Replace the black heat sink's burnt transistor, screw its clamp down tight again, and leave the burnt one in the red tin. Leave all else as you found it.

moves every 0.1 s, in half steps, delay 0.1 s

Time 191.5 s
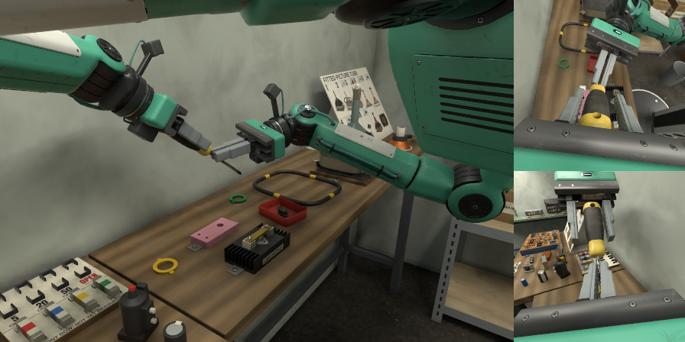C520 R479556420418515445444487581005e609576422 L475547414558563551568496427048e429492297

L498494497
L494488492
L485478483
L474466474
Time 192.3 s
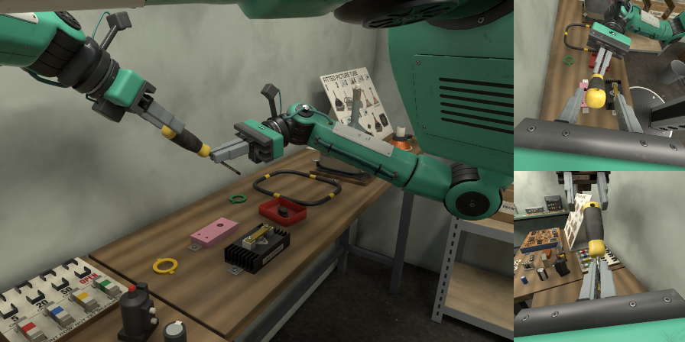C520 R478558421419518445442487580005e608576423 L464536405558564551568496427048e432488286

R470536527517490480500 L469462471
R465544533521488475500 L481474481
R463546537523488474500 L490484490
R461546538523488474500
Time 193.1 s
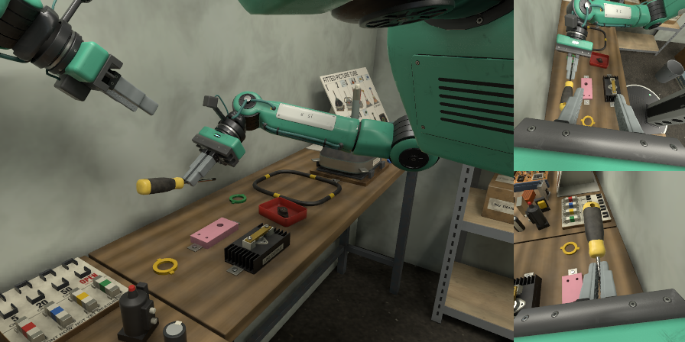C520 R462577435444561444424489564005e585557443 L457528399558564550568495427048e435485279

R478562524515492484500
R489566513509496491500
R499558506
R503540500
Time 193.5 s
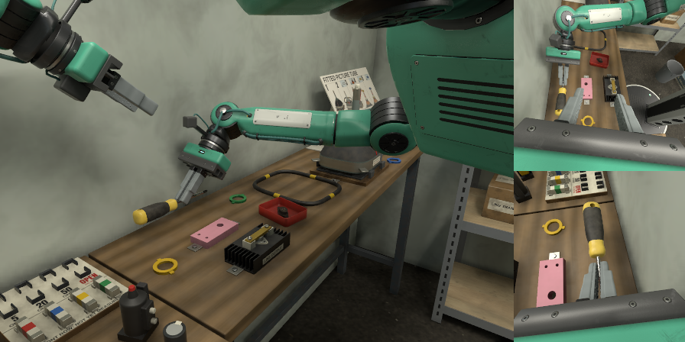C520 R457591440454572448420492559005e573548444 L457528399559564550568495427048e435485279

R503520498
R503506498
hold
hold
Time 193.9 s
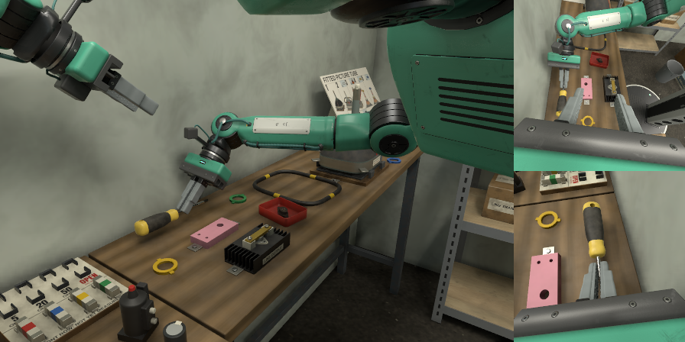C520 R457596440454572448420491560005e573549442 L457528399558564550568495427048e435485279

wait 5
R503504500
R503510500
R503516500
R503518500
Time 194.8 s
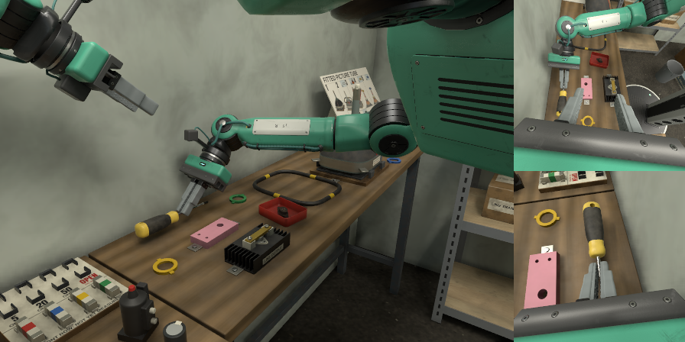C520 R457597440454572448420491559005e573549442 L457528399558564550568495427048e435485279

R503514498
R503510498
R503504500
R503498500500500500521
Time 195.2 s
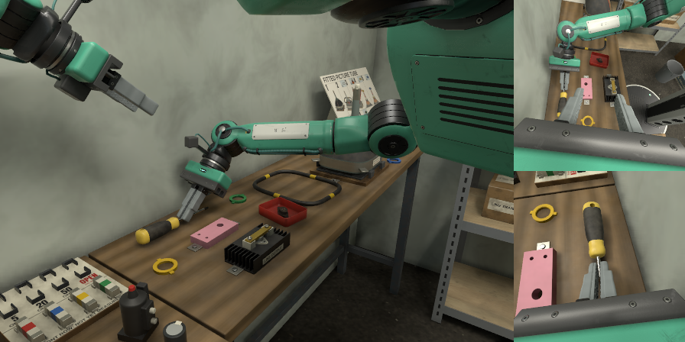C520 R457601440454572448420491559005e572549441 L457528399558564550568495427048e435485279

hold
hold
hold
hold
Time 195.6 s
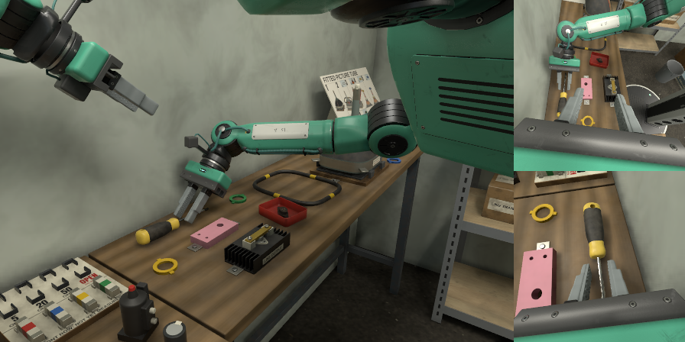C520 R457601440454572448420491559026e572549441 L457528399558564550568495427048e435485279

hold
R507490502
R509482506
R513470511
R515460514
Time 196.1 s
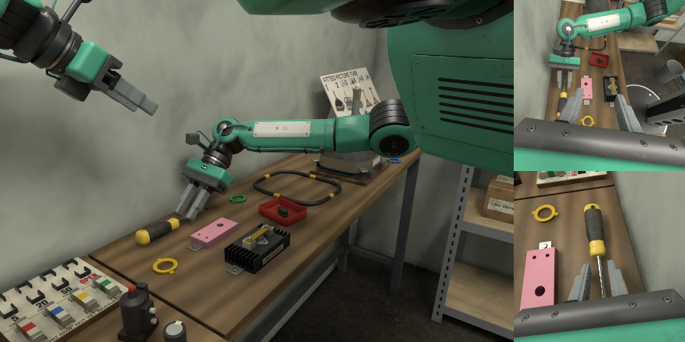C520 R458599441454572448420491560026e573549442 L457528399559564550568495427048e435485279

R519444519e516498518
R524432522500500500526e516496523
R525422524e517490527
R525418524
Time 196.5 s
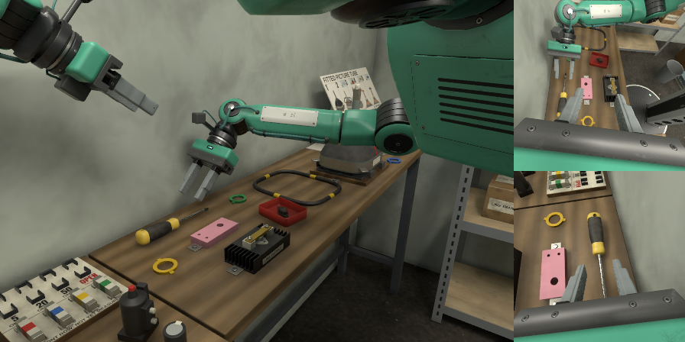C520 R462586445454572449420491560051e577549446 L457528399559563550568495427048e435485279

R520426517
R517440513
R511456509
R508472507
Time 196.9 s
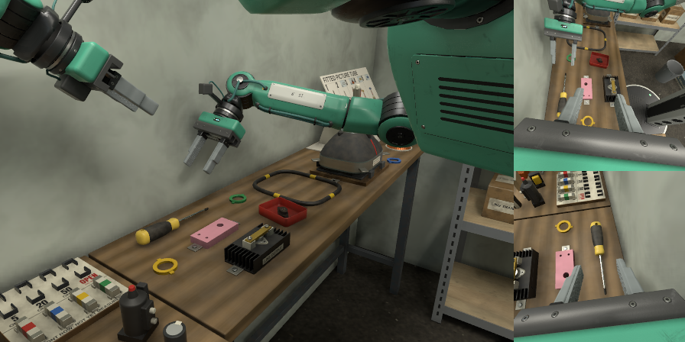C520 R466572449453572449420491560052e581546452 L457528399559564550568495427048e435485279

hold
R503494500
R503498498
hold
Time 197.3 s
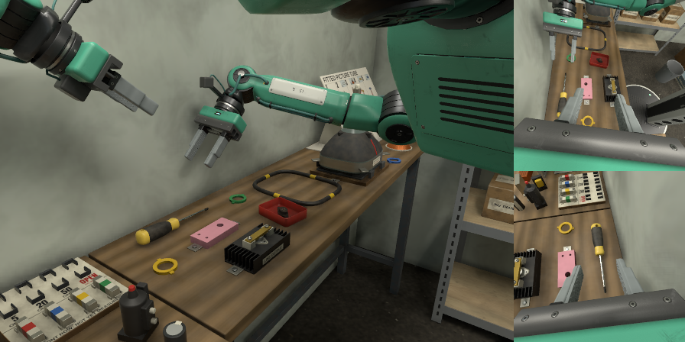C520 R466570450454572448420492560052e581545454 L457528399559564550568495427048e435485279

hold
hold
hold
hold
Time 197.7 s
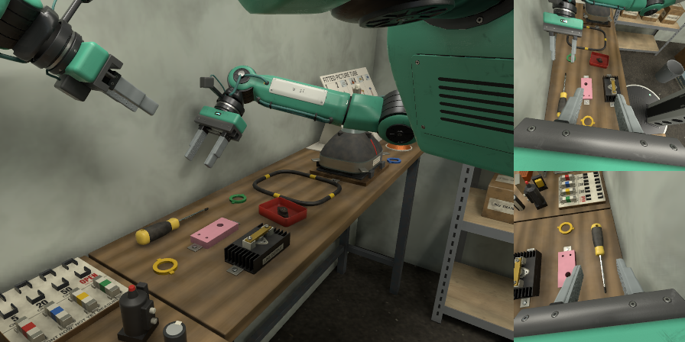C520 R466570450454572448420491560052e581545454 L457528399558564550568495427048e435485279

hold
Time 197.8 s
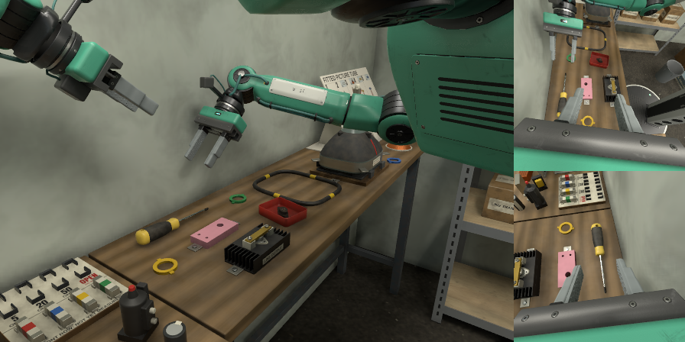C520 R466570450454572448420491560052e581545454 L457528399558564550568495427048e435485279

hold
hold
hold
hold
hold
hold
R503498500
done
